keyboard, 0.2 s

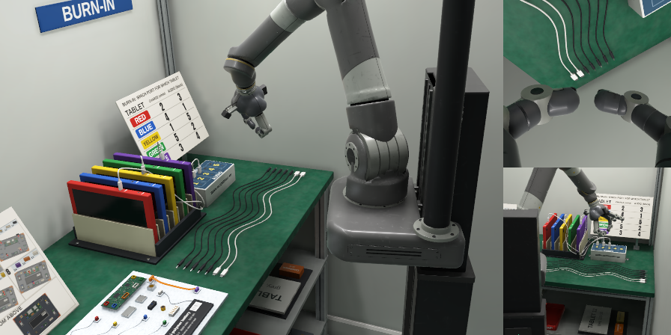R -21 596 1608, 11 90 43, -57 -30 76, 13, tips 0 -19 158, 30 124 157, 0 17 160, -30 125 157. Base. Camera 854, -2 41 91, 100 6 0

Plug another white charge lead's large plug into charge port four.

> d40 f19 w34 k4 q8 l2
